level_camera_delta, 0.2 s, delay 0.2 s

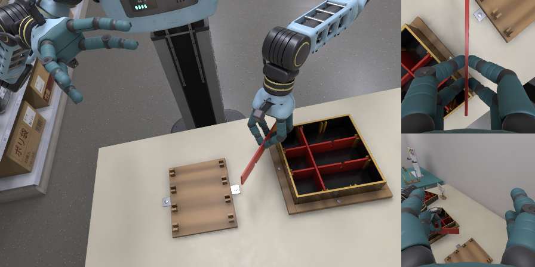R -209 264 343, 83 7 -55, -55 -2 -84, 112, tips 19 -66 131, 19 66 131, -19 66 131, -19 -66 131. L 53 575 370, -19 95 -26, -82 -1 57, 0, tips 19 5 130, 19 -9 130, -19 -8 130, -19 5 130. Camera 687, -15 81 57, 98 18 0

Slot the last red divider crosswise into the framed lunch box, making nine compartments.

R500500500500500500500 L566500505500460499500t500475483i500536472m500536472r500465472
